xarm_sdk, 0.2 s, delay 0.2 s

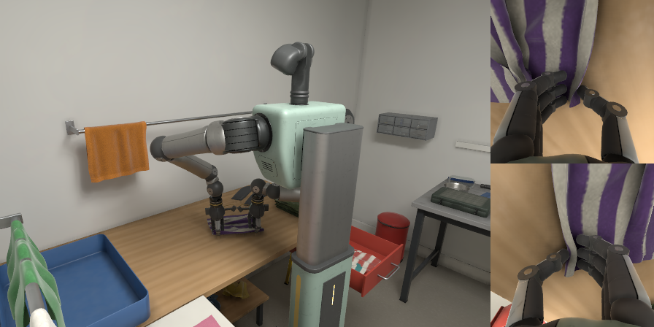R 343 -32 797, 7 0 -100, 93 -35 7, 11, tips 0 -14 142, 23 15 145, 0 15 145, -23 14 145. L 423 137 798, 4 -6 -100, -89 44 -7, 15, tips 0 16 144, 23 -17 146, 0 -16 146, -23 -15 145. Base. Camera -720 742 1550, 79 -53 -30, -55 -83 1
right.set_servo_cartesian([342.6, -31.9, 796.8, 176.1, -1.4, 69.3])
right.set_gripper_position(74)
right.move_thumb(0.0, -13.7, 142.5)
right.move_index(23.0, 15.2, 145.4)
right.move_middle(0.0, 15.0, 145.2)
right.move_ring(-23.0, 14.1, 144.7)
left.set_servo_cartesian([422.7, 137.1, 798.0, -176.2, -2.3, -116.4])
left.set_gripper_position(98)
left.move_thumb(0.0, 15.9, 143.7)
left.move_index(23.0, -17.4, 146.5)
left.move_middle(0.0, -16.3, 146.4)
left.move_ring(-23.0, -15.0, 145.3)
base.move(0.0, 0.0, 0.0)

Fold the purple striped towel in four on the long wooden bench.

right.set_servo_cartesian([345.5, -33.2, 795.0, 176.2, -1.5, 69.3])
right.set_gripper_position(0)
right.move_thumb(0.0, 1.7, 136.8)
right.move_index(23.0, 4.8, 142.2)
right.move_middle(0.0, 5.8, 142.6)
right.move_ring(-23.0, 5.1, 142.6)
left.set_servo_cartesian([425.1, 135.8, 796.4, -176.3, -2.4, -116.4])
left.set_gripper_position(0)
left.move_thumb(0.0, -2.2, 135.8)
left.move_index(23.0, -6.1, 142.5)
left.move_middle(0.0, -5.6, 142.3)
left.move_ring(-23.0, -6.8, 142.3)
